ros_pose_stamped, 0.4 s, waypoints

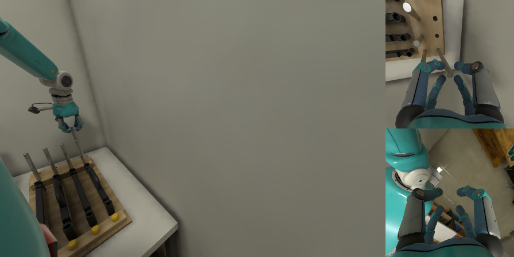R -81 -306 709, -1 -19 -98, -100 0 1, 40, tips 0 -27 123, 27 0 123, 0 27 123, -27 0 123. L 210 847 193, 0 28 -96, -68 70 20, 27, tips 0 20 123, 21 0 123, 0 -20 123, -21 0 123. Base. Head 43 23. Camera 143 63 436, 67 63 -39, 68 -73 0
right_pose: {position: {x: -0.0814, y: -0.3062, z: 0.7092}, orientation: {x: 0.704, y: -0.703, z: 0.065, w: 0.072}}
right_gripper: {position: 0.0402}
right_thumb: {thumb_x: 0.0000, thumb_y: -0.0270, thumb_z: 0.1233}
right_index: {index_x: 0.0266, index_y: 0.0000, index_z: 0.1227}
right_middle: {middle_x: 0.0000, middle_y: 0.0266, middle_z: 0.1227}
right_ring: {ring_x: -0.0266, ring_y: 0.0000, ring_z: 0.1227}
left_pose: {position: {x: 0.2104, y: 0.8473, z: 0.1925}, orientation: {x: -0.362, y: 0.922, z: 0.131, w: 0.052}}
left_gripper: {position: 0.0273}
left_thumb: {thumb_x: 0.0000, thumb_y: 0.0205, thumb_z: 0.1230}
left_index: {index_x: 0.0205, index_y: 0.0000, index_z: 0.1231}
left_middle: {middle_x: 0.0000, middle_y: -0.0203, middle_z: 0.1229}
left_ring: {ring_x: -0.0209, ring_y: 0.0000, ring_z: 0.1232}
base: {forward: 0.0000, left: 0.0000, turn_left: 0.000}
head: {pan: 0.749, tilt: 0.401}

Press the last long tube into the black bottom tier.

right_pose: {position: {x: -0.0815, y: -0.3059, z: 0.7093}, orientation: {x: 0.704, y: -0.703, z: 0.065, w: 0.072}}
right_gripper: {position: 0.0403}
right_index: {index_x: 0.0269, index_y: 0.0000, index_z: 0.1228}
right_middle: {middle_x: 0.0000, middle_y: 0.0269, middle_z: 0.1228}
right_ring: {ring_x: -0.0269, ring_y: 0.0000, ring_z: 0.1228}
left_pose: {position: {x: 0.2108, y: 0.8470, z: 0.1176}, orientation: {x: -0.365, y: 0.920, z: 0.129, w: 0.055}}
left_gripper: {position: 0.0275}
left_thumb: {thumb_x: 0.0000, thumb_y: 0.0196, thumb_z: 0.1221}
left_index: {index_x: 0.0207, index_y: 0.0000, index_z: 0.1232}
left_middle: {middle_x: 0.0000, middle_y: -0.0198, middle_z: 0.1229}
left_ring: {ring_x: -0.0208, ring_y: 0.0000, ring_z: 0.1233}
base: {forward: 0.0003, left: 0.0000, turn_left: 0.000}
head: {pan: 0.746, tilt: 0.401}
